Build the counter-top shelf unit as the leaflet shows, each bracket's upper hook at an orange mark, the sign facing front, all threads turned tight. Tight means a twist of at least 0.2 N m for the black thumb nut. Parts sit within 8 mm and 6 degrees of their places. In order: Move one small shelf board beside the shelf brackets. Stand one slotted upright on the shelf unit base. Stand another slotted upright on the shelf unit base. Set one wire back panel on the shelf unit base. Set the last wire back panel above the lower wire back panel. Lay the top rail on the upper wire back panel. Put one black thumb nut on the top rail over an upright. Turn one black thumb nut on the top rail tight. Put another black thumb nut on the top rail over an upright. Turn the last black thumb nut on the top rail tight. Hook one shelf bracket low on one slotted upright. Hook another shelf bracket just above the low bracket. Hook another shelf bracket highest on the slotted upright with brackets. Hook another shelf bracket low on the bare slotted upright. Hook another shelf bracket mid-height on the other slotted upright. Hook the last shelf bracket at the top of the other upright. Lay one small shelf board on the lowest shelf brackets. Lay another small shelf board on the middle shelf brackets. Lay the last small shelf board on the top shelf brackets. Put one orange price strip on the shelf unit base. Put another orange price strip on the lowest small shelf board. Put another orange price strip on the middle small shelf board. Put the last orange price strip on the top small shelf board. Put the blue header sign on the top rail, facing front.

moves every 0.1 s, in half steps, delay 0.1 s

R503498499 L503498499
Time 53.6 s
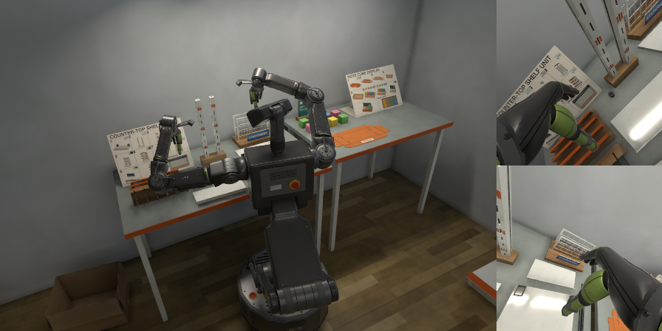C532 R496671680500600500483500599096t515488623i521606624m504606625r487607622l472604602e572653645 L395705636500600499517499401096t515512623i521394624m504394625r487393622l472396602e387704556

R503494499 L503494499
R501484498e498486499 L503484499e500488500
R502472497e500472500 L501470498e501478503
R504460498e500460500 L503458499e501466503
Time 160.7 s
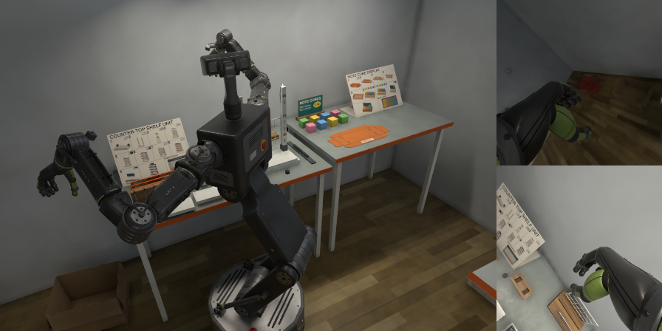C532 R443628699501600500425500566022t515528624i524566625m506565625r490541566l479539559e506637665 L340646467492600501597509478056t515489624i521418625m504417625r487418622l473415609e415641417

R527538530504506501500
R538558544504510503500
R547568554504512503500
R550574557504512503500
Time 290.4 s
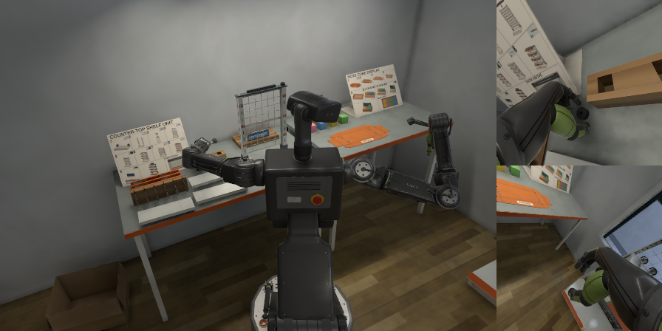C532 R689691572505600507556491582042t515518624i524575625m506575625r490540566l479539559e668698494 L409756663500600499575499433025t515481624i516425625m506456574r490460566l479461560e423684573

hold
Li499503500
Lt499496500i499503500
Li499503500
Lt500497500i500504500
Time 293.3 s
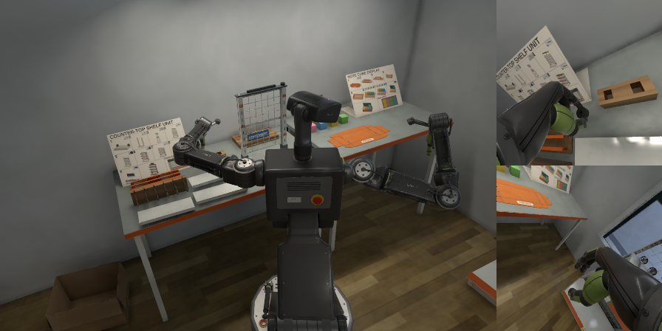C532 R689691572505600507556491582042t515518624i524575625m506575625r490540566l479539559e668698494 L422715658500600500566500425009t515470624i515436625m506455563r490458556l478458551e417671564

L548402497498514499500
L549402500500514500500
L549402500500512500500
L550404501498512499500
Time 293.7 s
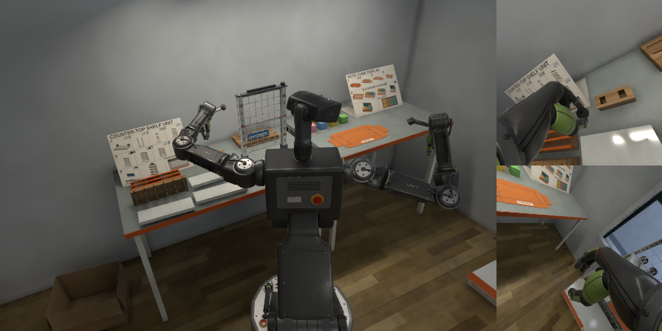C532 R689691572505600507556491582042t515518624i524575625m506575625r490540566l479539559e668698494 L432694658500600500558500419009t515470624i515436625m506455563r490458556l478458551e419665566

L545410502498510499500e522460518
L536426501500508500500
L524446500500506500500
L512472501
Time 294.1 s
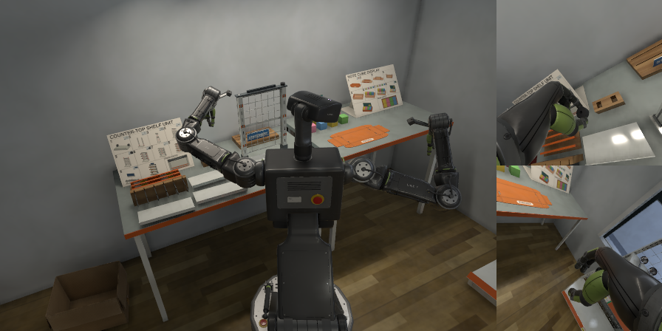C532 R689691572505600507556491582042t515518624i524575625m506575625r490540566l479539559e668698494 L439680658500600499554500416009t515470624i515436625m506455563r490458556l478458551e424658570

hold
L500500500
hold
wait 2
B501500497
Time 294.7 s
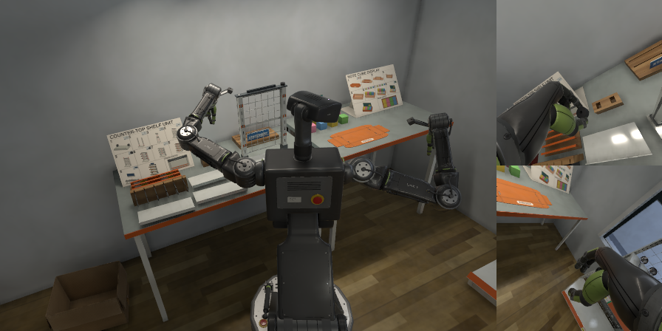C532 R689691572505600507556491582042t515518624i524575625m506575625r490540566l479539559e668698494 L440680658500600499554499416009t515470624i515436625m506455563r490458556l478458551e424657570

B504500489
B506499483
L501500503500502500500 B505499487
hold
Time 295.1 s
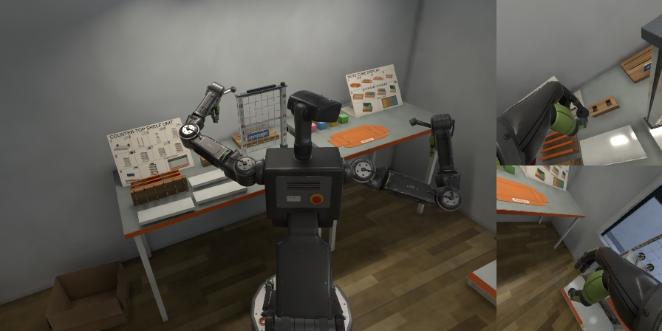C532 R692691568505600507559491580042t515518624i524575625m506575625r490540566l479539559e668698491 L446680664500600499550499413009t515470624i515436625m506455563r490458556l478458551e427658576

hold
hold
hold
hold
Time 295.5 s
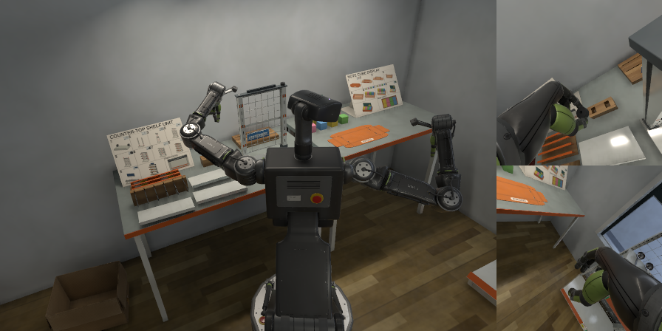C532 R691691568505600507559491580042t515518624i524575625m506575625r490540566l479539559e668698492 L445680663500600499550500413009t515470624i515436625m506455563r490458556l478458551e427658576

hold
L509476501500502500500
L519450500500504500500
L530426498500508500500
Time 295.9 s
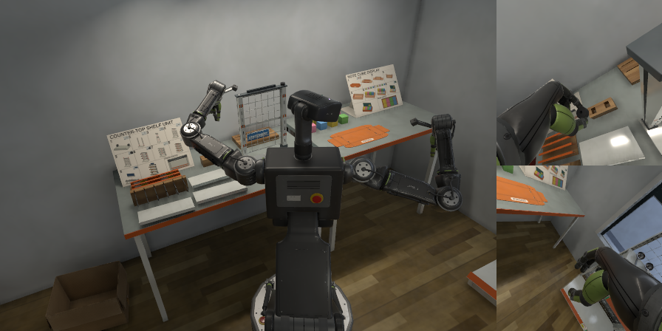C532 R691691568505600507559491580042t515518624i524575625m506575625r490540566l479539559e668698492 L448673663500600499548499412009t515470624i515436625m506455563r490458556l478458551e428655578

L536412499500510500500
L540402500500510500500
L542402501500510500500e550444518
L547406501500510500500e557442518
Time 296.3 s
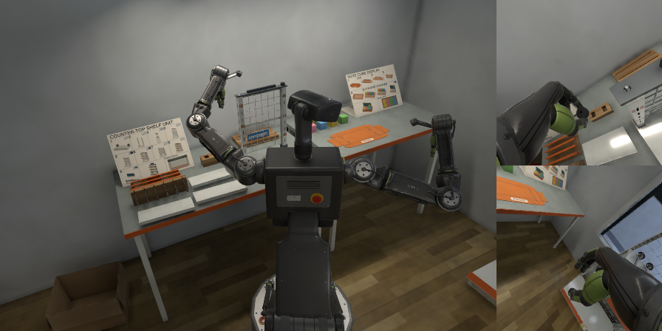C532 R692691568505600507559491580042t515518624i524575625m506575625r490540566l479539559e668698492 L457652664500600499541499409009t515470624i515436625m506455563r490458556l478458551e437645582

L554412504502510501500e563446517
L569438511502510501500
L577466516500510500500
L569490518500508500500
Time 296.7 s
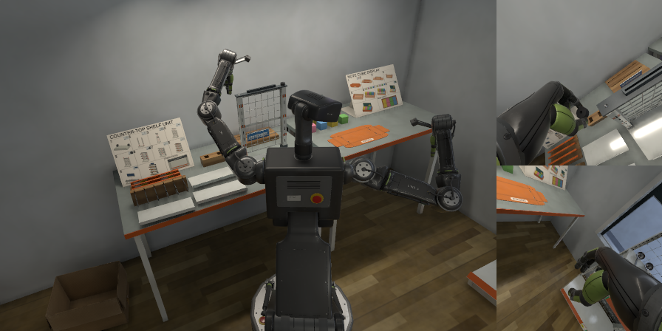C532 R692691568505600507559491580042t515518624i524575625m506575625r490540566l479539559e668698491 L473641666500600499534499406009t515470624i515436625m506455563r490458556l478458551e451636586

L550502515500506500500
L523504508
hold
L497498498501500498500
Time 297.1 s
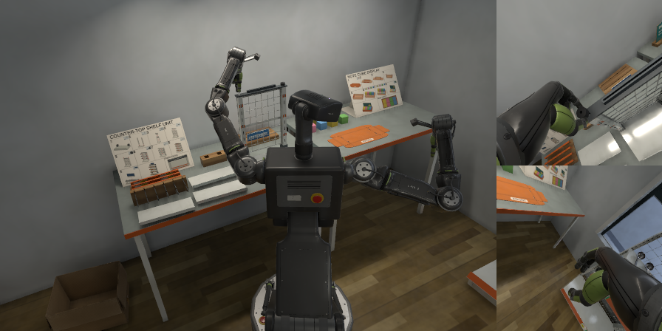C532 R692691568505600507559491580042t515518624i524575625m506575625r490540566l479539559e668698492 L478642668500600499532499405009t515470624i515436625m506455563r490458556l478458551e456636589

Lt502489497r499499499
hold
hold
hold
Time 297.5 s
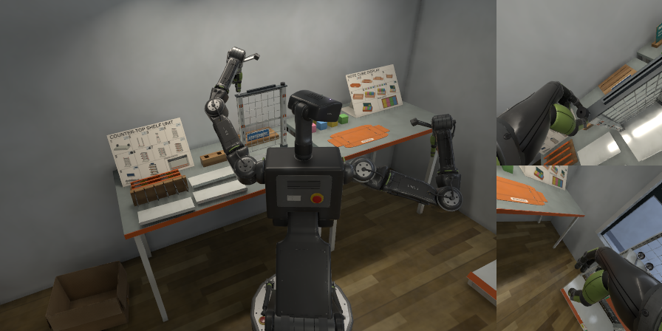C532 R692691568505600507559491580042t515518624i524575625m506575625r490540566l479539559e668698492 L478642668500600499532499405009t516470624i515436625m506455563r489457556l478458551e456636588

hold
L494500498
hold
hold
hold
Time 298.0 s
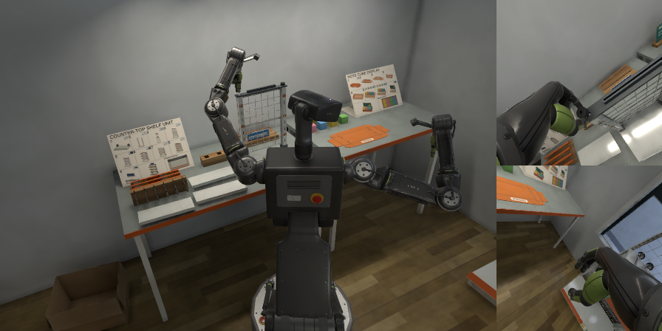C532 R692691568505600507559491580042t515518624i524575625m506575625r490540566l479539559e668698492 L478642668500600499532499405009t516470624i515436625m506455563r489457556l478458551e455636588

E502500
E514499
E537497
E567496
E598494
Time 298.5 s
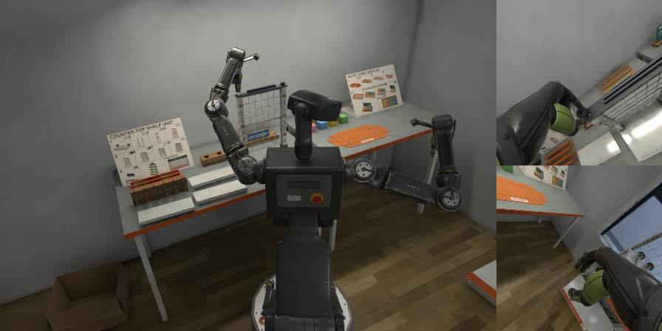C532 R692691568505600507559491580042t515518624i524575625m506575625r490540566l479539559e668698492 L478642668500600499532499405009t516470624i515436625m506455563r489457556l478458551e455636588

E625493
E645491
E656491
E660490
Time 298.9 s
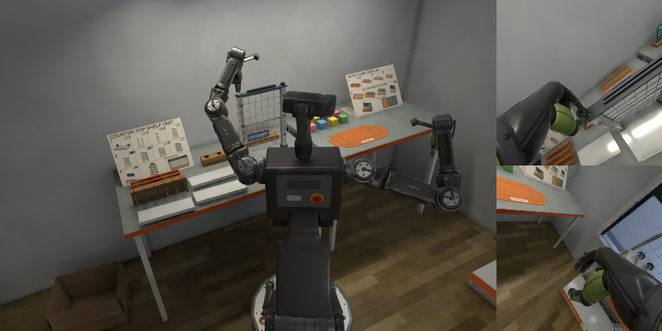C532 R692691568505600507559491580042t515518624i524575625m506575625r490540566l479539559e668698492 L478642668500600499532499405009t516470624i515436625m506455563r489457556l478458551e455636588

E654491
E641491
E619493
E590495
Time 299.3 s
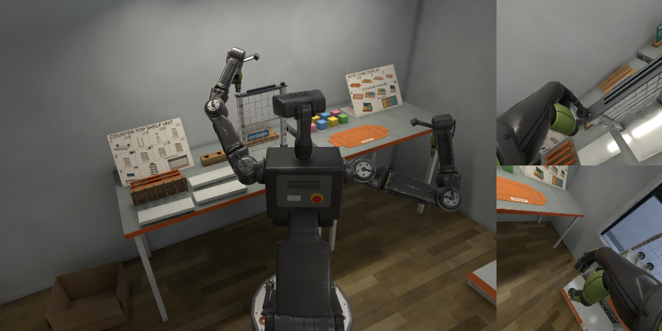C532 R692691568505600507559491580042t515518624i524575625m506575625r490540566l479539559e668698492 L478642668500600499532499405009t516470624i515436625m506455563r489457556l478458551e455636588

E557497
hold
hold
hold
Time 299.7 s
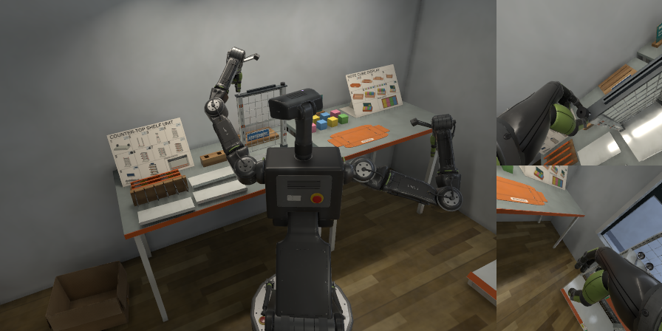C532 R692691568505600507559491580042t515518624i524575625m506575625r490540566l479539559e668698492 L478642668500600499532499405009t516470624i515436625m506455563r489457556l478458551e455636588

hold
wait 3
L497502498
L498506499
L497510501
